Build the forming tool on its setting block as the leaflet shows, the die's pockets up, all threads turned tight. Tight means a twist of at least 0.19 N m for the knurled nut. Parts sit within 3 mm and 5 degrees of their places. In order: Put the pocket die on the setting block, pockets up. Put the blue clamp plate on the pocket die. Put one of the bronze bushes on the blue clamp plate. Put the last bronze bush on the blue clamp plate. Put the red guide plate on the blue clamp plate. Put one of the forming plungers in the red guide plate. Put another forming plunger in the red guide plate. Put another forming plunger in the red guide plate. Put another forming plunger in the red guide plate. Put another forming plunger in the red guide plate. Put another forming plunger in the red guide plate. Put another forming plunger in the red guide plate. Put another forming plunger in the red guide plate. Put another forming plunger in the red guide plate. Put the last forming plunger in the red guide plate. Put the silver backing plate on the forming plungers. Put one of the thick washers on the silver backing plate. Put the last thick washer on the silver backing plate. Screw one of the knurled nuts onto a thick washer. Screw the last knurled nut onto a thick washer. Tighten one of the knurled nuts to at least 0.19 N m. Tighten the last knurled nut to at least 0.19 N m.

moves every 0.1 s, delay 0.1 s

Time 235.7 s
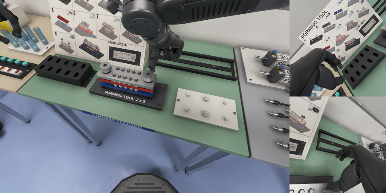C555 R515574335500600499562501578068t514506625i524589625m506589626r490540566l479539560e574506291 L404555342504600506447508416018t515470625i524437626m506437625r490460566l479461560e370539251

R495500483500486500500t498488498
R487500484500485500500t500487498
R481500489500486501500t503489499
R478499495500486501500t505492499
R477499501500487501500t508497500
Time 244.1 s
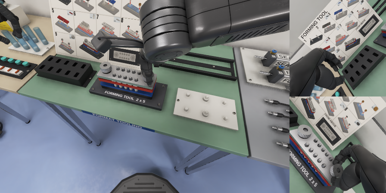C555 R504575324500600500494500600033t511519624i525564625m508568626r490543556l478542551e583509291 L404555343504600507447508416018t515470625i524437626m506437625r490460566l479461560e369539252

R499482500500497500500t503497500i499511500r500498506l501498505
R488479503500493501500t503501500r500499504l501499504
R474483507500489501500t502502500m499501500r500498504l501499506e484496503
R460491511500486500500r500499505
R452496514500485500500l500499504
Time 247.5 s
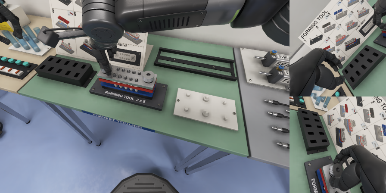C555 R470575334500600500456501590035t515517624i524567625m506567625r490540566l478539559e559516300 L404555343504600506447508416018t515470625i524437626m506437625r490460566l479461560e370539252

Ri500497500m500496500
Ri500496500m500498500
Rt501504500i499500500
Rt501514499i499496499m500495498r500500498l501500498
Rt502525495i498490497m500490496r500500497
Rt503531491i498486495m499486493l501500497
Rt503529491r500500497
R501499500500506501500t503530490i498483494m499483493r500500497l500500498
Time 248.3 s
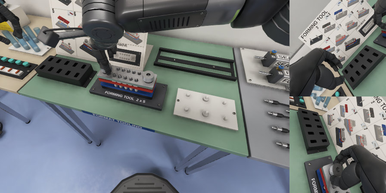C555 R470576334500600500456501590028t515522624i523564625m506564625r490540563l479540557e559516300 L404555343504600507447508416018t515470625i524437626m506437625r490460566l479461560e370539252

R501499500500517501500l500500498e485492496
R502498500501526500500m500484494r500500497l500500498
R502499500501530499500t504531490l501501498
R502499500501531500500e473503499
R502499500500531500500t508531490i497486495r500501498l500501498e475515504
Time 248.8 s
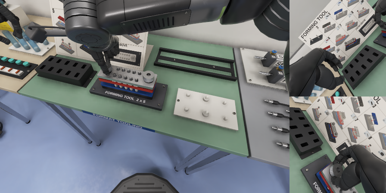C555 R470575334500600500493500600027t510522624i524562625m507564625r490540559l479540554e550513298 L404555343504600507447508416018t515470625i524437626m506437625r490460566l479461560e370539252

R503499500500531500500e476523507
R503498500500531500500t512531490m499483492r500501498l500500498e473523506
R503498499500527500500e476521504
R503499499500520500500t514532490r500501499l500501499
R504499499500514499500
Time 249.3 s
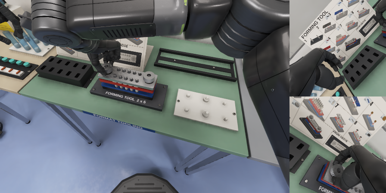C555 R470575334499600500536500593026t510522624i524561624m508565625r490541557l479541551e541522300 L404555343504600506447507416018t515470625i524437626m506437625r490460566l479461560e370539252

R504498499500511499500t513531490i498488496m497481492r499501499
R504499498500511500500
R504499498500511500500t514532490r500502499
R501499499500497500500
hold
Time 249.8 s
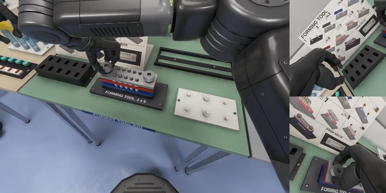C555 R470575334500600500548500588026t510522624i525560625m505565626r490543556l478542551e538523299 L404555342504600506447508416018t515470625i524437626m506437625r490460566l479461560e370539252

hold
R501499499
hold
R501498499t508518496i498493498m501490496
Rt501502500i500499500m500499500
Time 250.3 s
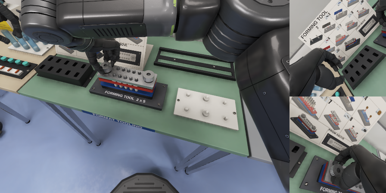C555 R470575334500600500543500591027t512521624i525561625m505565626r490543556l478542551e538523300 L404555343504600506447508416018t515470625i524437626m506437625r490460566l479461560e370539252

Rt500499500i500501500m500501500
R501498499t500499500i500502500m499501500
Rt500499500i500502500m500502500
Rt501498500i500503500m500502500
R501493498t502494500i500511500m500508499r500499502l500499501
R501484498t502490500i499516500m501513499r500498506l500499503
R504472498500498500500t502489500i499518500m501515499r500498504l500499503
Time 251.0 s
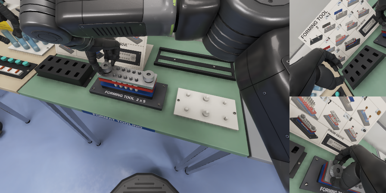C555 R470574334500600500543500590040t513516624i525569625m505572626r490543557l478541552e538522299 L404554343504600506447508416018t515470625i524437626m506437625r490460566l479461560e370539252

R511461496500494500500t501495500r500497504l501498506
R523458492500491500500t501499500m501505500r500498504l500499503e527477496
R538466486500489500500l500500503e545474495
R551475482500488500500l500500502e559473492
R557482480500487500500r500500502e566479490
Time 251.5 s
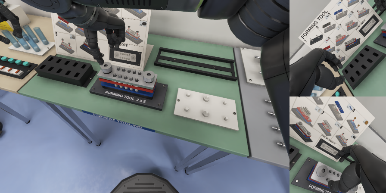C555 R480558331500600500532500595060t515509624i524584625m506584625r490539564l478540557e555511297 L404555343504600507447508416018t515470625i524437626m506437625r490460566l479461560e370539252

R559485479500487500500r500501502l501499502
R558487479499487500500
R557487479499487500500
R556487480499487499500
R551488482500488499500
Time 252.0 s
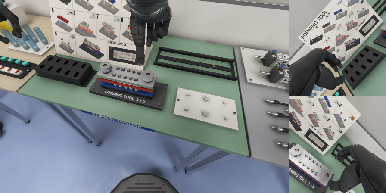C555 R507551321499600500511500599060t515509624i524584625m506584625r491540566l479539560e586510290 L404554343504600507447508416018t515470625i524437626m506437625r490460566l479461560e369539252

R546489483500489499500e549507477
R539491486500491500500
R532492488500493500500
R523494492499495500500
R513497495
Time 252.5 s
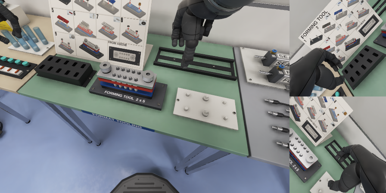C555 R525547314500600501495499600060t515509624i524584625m506584625r491540566l479539560e606514281 L403554343504600507447508416018t515470625i524437626m506437625r490460566l479461560e369539252

hold
hold
hold
hold
hold
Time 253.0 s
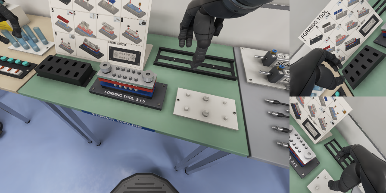C555 R527547314500600500494500600060t515509624i524584625m506584625r491540566l479539560e607515280 L403554343504600506447508416018t515470625i524437626m506437625r490460566l479461560e369539252

hold
hold
hold
hold
hold
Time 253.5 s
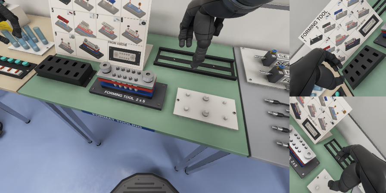C555 R527547314500600500494500600060t515509624i524584625m506584625r491540566l479539560e607514280 L403554343504600507447508416018t515470625i524437626m506437625r490460566l479461560e369539252

hold
hold
hold
hold
hold
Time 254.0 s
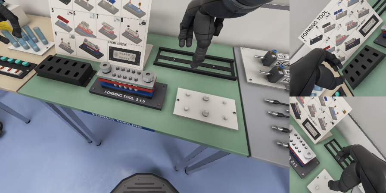C555 R527547314500600500494500600060t515509624i524584625m506584625r491540566l479539560e606514280 L403554343504600507447508416018t515470625i524437626m506437625r490460566l479461560e369539252

done
